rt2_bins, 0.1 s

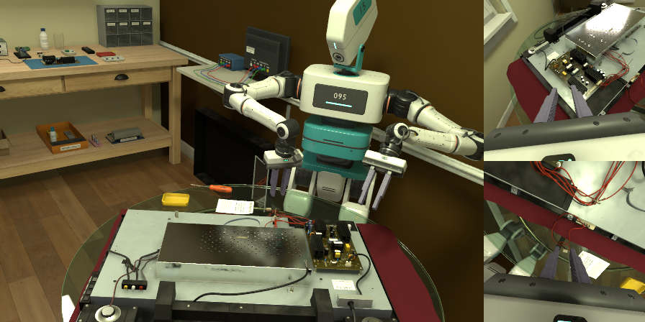R 462 -127 117, -12 -8 -99, 60 -80 -1, 27. L 543 191 195, 65 -16 -74, -24 -97 0, 35. Base. Camera 1865 216 888, -86 -30 -42, -36 93 6

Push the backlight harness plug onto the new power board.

0 125 123 118 121 136 123 202 128 128 128 128 128 128 186 128 128 128
